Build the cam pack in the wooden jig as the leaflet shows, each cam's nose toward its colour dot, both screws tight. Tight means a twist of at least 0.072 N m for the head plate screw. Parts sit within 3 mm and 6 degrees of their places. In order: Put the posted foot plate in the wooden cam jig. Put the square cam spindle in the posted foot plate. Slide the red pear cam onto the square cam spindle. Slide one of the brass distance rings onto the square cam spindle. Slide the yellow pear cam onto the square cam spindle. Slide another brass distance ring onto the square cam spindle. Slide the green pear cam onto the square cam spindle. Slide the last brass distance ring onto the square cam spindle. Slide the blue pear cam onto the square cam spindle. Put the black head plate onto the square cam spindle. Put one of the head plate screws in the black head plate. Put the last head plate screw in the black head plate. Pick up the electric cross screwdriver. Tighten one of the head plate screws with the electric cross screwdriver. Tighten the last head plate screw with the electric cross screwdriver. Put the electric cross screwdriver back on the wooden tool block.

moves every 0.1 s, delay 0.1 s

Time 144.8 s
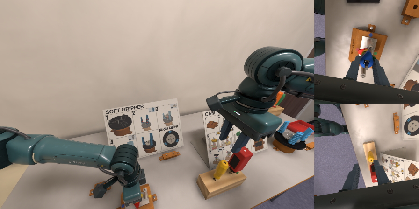C532 R549566303500600500470500595033e620528281 L478624293501600499470501595029e404555291 E492532

L500500500500500500515
L500500500500500500510
hold
hold
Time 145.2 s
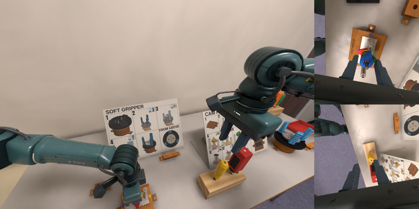C532 R549566303500600500470500595033e620528281 L478625293501600499470501595039e404555291 E492532

hold
L500494500
L499487500
L494477501500503500500
L486471502500509500525
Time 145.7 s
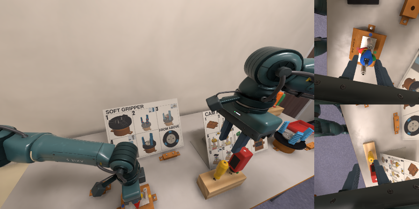C532 R549566303500600500470500595033e620528281 L477619293501600499472501596039e403552291 E492532

L472470504500517500500
L459473505500525501500
L452480504500531501500
L452489500500534501500
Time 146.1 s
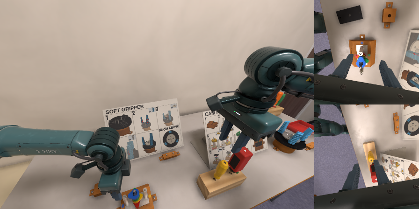C532 R549566303500600500470500595033e620528281 L462608295501600499504501600064e389544282 E492532

L460505489500536501500
L471521479500536501500e476503472
L481535469500536501500
L487542465501535501500
